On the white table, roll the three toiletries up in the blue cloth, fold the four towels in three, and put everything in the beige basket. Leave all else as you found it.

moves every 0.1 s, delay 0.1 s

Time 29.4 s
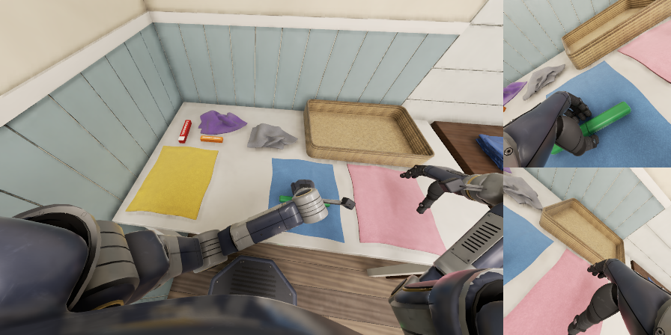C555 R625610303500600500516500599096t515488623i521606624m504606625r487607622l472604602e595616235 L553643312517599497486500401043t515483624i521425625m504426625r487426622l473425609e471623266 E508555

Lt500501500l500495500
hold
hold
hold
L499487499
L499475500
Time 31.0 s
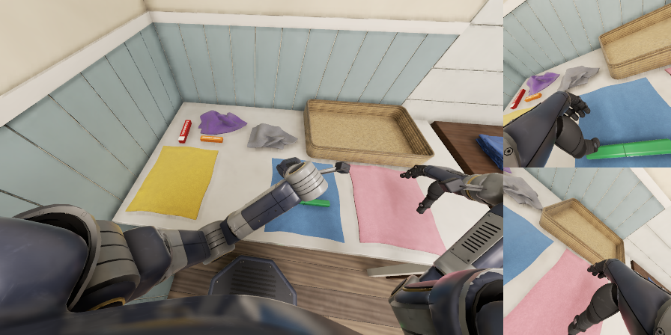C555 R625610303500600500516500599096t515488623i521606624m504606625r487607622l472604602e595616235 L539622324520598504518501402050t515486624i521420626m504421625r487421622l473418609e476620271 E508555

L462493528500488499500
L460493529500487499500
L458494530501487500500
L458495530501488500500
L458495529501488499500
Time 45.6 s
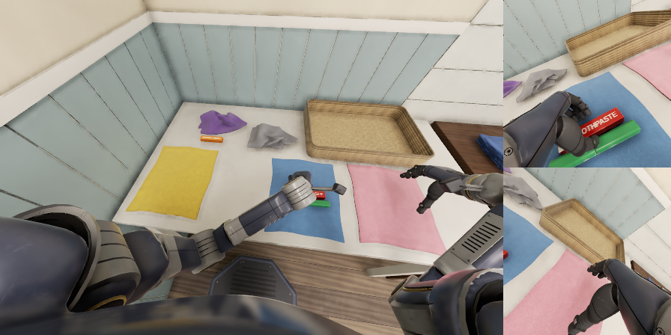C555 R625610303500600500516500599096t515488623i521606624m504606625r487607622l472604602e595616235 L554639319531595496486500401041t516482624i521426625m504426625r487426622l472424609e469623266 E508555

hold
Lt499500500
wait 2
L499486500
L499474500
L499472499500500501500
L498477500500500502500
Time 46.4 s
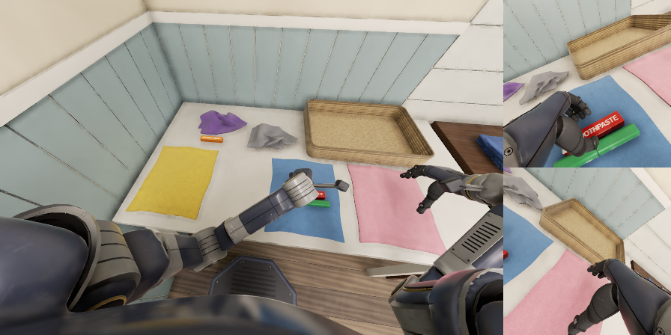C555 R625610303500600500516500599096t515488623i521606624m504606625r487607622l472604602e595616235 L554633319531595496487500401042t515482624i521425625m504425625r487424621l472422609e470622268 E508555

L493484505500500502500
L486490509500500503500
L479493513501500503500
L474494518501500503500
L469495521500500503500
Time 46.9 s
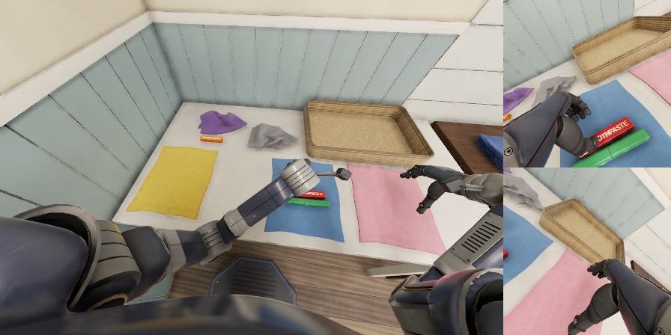C555 R625610303500600500516500599096t515488623i521606624m504606625r487607622l472604602e595616235 L549625323526596497487500401042t515482624i521425625m504425625r487424621l472422609e472621271 E508555

L464495524500499503500
L461496527501499503500
L459496529501500503500
L457497529500500503500
L456497530500500503500
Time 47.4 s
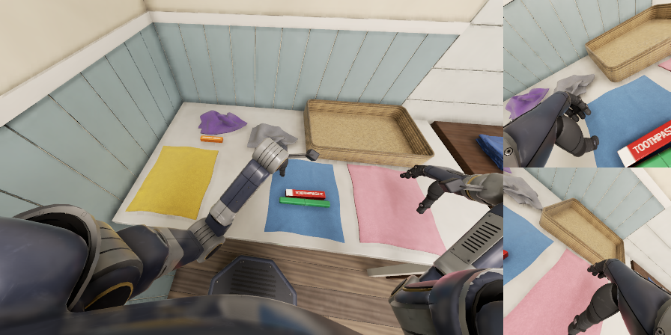C555 R625610303500600500516500599096t515488623i521606624m504606625r487607622l472604602e595616235 L529623338521598497487500401042t515482624i521425625m504425625r487424621l472422609e467622273 E508555

L457497530501500503500
L459498529501500503500
L461498528501499503500
L463499526501499503500
L465500525500500503500
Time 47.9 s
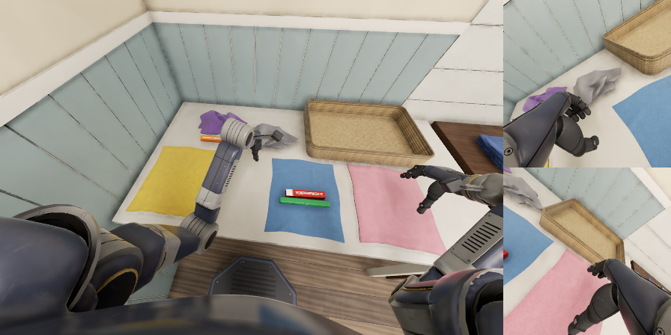C555 R625610303500600500516500599096t515488623i521606624m504606625r487607622l472604602e595616235 L506622355515599498488500401042t515482624i521425625m504425625r487424621l472422609e463620278 E508555

L465500526500500503500
L464500527501499503500
L464501528501499503500
L463502528501500502500
L463502528501500502500
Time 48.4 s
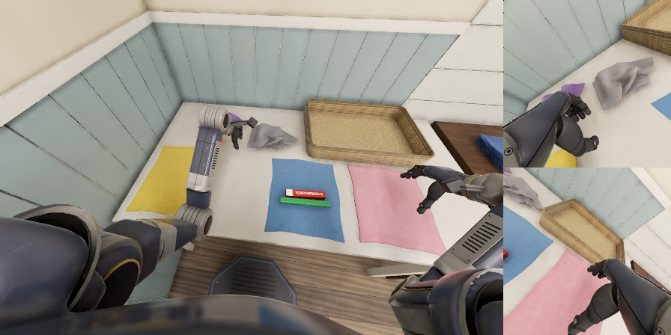C555 R625610303500600500516500599096t515488623i521606624m504606625r487607622l472604602e595616235 L487623371509600498488499401042t515482624i521425625m504425625r487424621l472422609e459617286 E508555

L464503527501499503500
L466504526501499503500
L468505524501500503500
L470506522501500503500
L473507519501499503500
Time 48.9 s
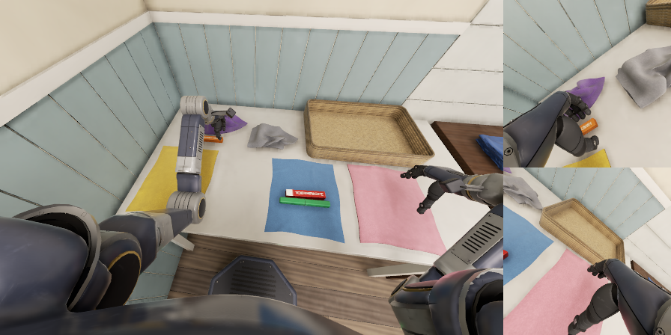C555 R625610303500600500516500599096t515488623i521606624m504606625r487607622l472604602e595616235 L467625386504600499488500401042t515482624i521425625m504425625r487424621l472422609e454612294 E508555

L476508516501499502500
L482512512501500502500
L487515508
L491517504
L494517501
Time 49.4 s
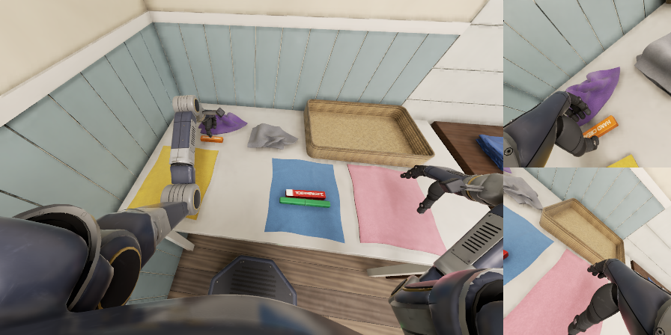C555 R625610303500600500516500599096t515488623i521606624m504606625r487607622l472604602e596616235 L456632395500600500489500401042t515482624i521425625m504425625r487424621l472422609e451609298 E508555

L497510500
hold
L500499499
hold
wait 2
L500506498
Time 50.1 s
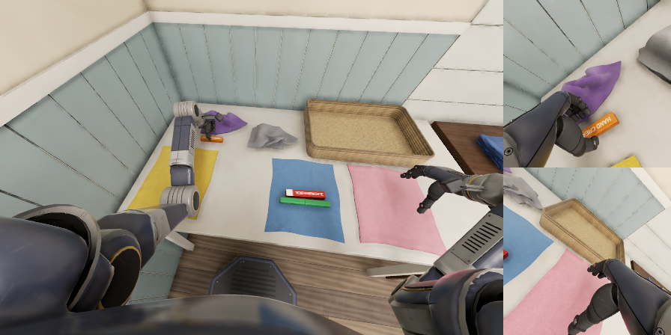C555 R625610303500600500516500599096t515488623i521606624m504606625r487607622l472604602e596616235 L454636396500600500489500401042t515482624i521425625m504425625r487424621l472422609e450610297 E508555

L500512498
L500515498
L500514498
L500508498
hold
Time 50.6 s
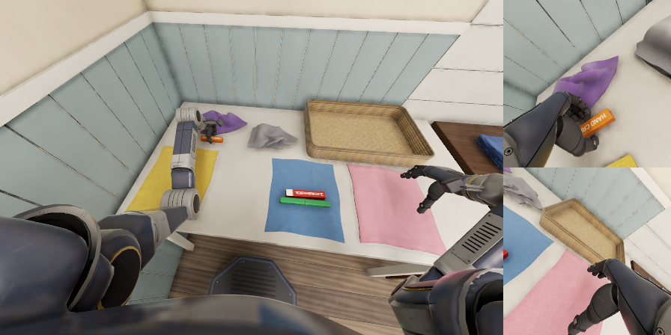C555 R625610303500600500516500599096t515488623i521606624m504606625r487607622l472604602e596616235 L455643395500600500489500401042t515482624i521425625m504425625r487424621l472422609e450612295 E508555

hold
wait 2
L499500499t500495500i500505500m500505500r500505500l500504500
hold
Lt500495500i500505500m500505500r500505500l500504500
Lt500496500i500505500m500505500r500505500l500505500
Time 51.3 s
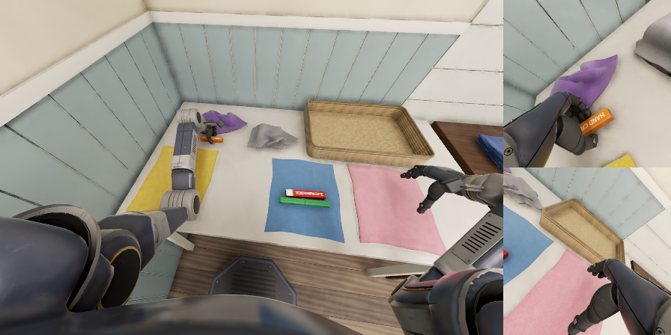C555 R625610303500600500516500599096t515488623i521606624m504606625r487607622l472604602e596616235 L455643395500600500489500401034t515478624i521429625m504429625r488429621l472425609e450612294 E508555

L499499499t500496500i500505500m500505500r500505500l500505500
Lt500496500i500505500m500505500r500505500l500505500
Lt500496500i500505500m500505500r500505500l501506500
Lt500496500i500505500m500505500r500505500l501506500
Lt500501500m500502500r500505500l500506500
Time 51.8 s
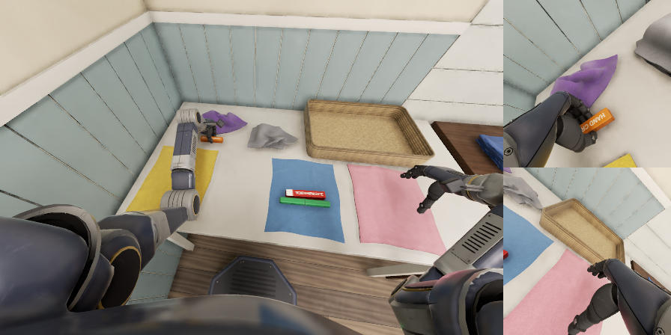C555 R625610303500600500516500599096t515488623i521606624m504606625r487607622l472604602e596616235 L455643395500600500489500401022t515473625i521436626m504436625r488436622l472434609e450612294 E508555

Lt501493498i500503499m500500499r500505500l500505500
Lt501486496i500505498m500501499r500502500
Lt501480494i500507497m500503498r500502499
Lt501482495i499509497r500503499
Li499510497m500504499l500501500
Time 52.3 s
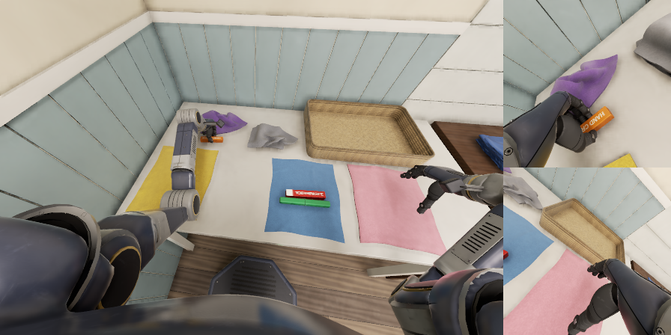C555 R625610303500600500516500599096t515488623i521606624m504606625r487607622l472604602e596616235 L455643395500600500489500401019t516471624i521436625m504437625r487439622l473440609e450612294 E508555

Lt500484496
hold
L499498499r501503499
L499488498
L499476496
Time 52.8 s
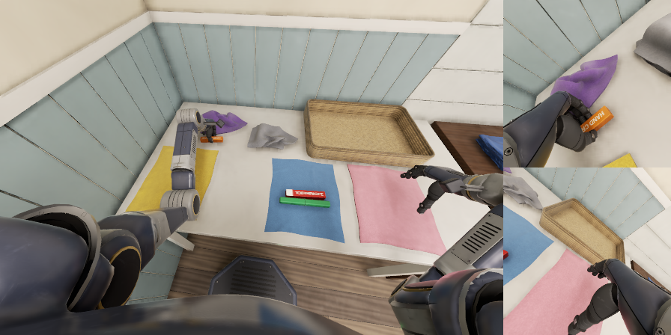C555 R625610303500600500516500599096t515488623i521606624m504606625r487607622l472604602e596616235 L455642395500600500489500401019t516471624i521436625m504437625r487439622l473440609e450612294 E508555

L500474492
L503478489
L509483485t499484495
L515485482
L521488478
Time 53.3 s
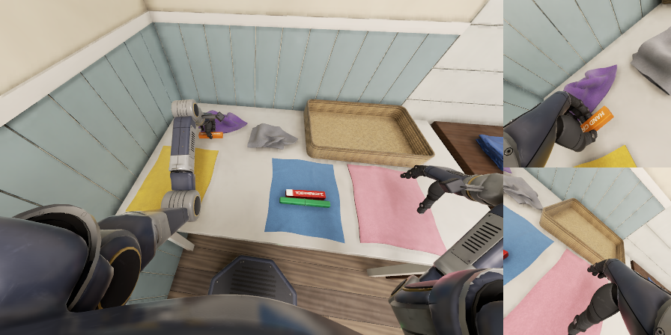C555 R625610303500600500516500599096t515488623i521606624m504606625r487607622l472604602e596616235 L458630388500600500489500401019t516471624i521436625m504437625r488439622l473441609e452613293 E508555

L526489476
L531490473
L535491471
L537492470
L539493469
